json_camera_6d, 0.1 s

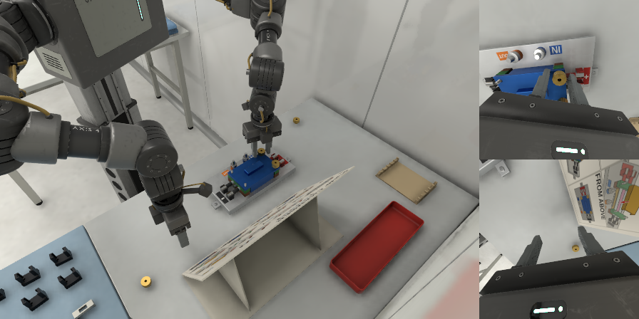R -152 174 764, 2 68 73, 47 64 -61, 71. L 71 -27 1004, 3 68 73, 95 -25 20, 35. Base. Camera 797, -2 -68 -73
{"right": {"position": [-0.152, 0.174, 0.764], "rotation": [0.880, -0.362, 0.308, 0.474, 0.636, -0.609], "gripper": 0.071}, "left": {"position": [0.071, -0.027, 1.004], "rotation": [-0.320, -0.690, 0.649, 0.947, -0.253, 0.199], "gripper": 0.035}, "base": [0.000, 0.000, 0.000]}

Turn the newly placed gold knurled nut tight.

{"right": {"position": [-0.152, 0.175, 0.765], "rotation": [0.880, -0.362, 0.307, 0.474, 0.636, -0.609], "gripper": 0.071}, "left": {"position": [0.071, -0.026, 1.004], "rotation": [-0.518, -0.619, 0.590, 0.855, -0.396, 0.335], "gripper": 0.000}, "base": [0.000, 0.000, 0.000]}
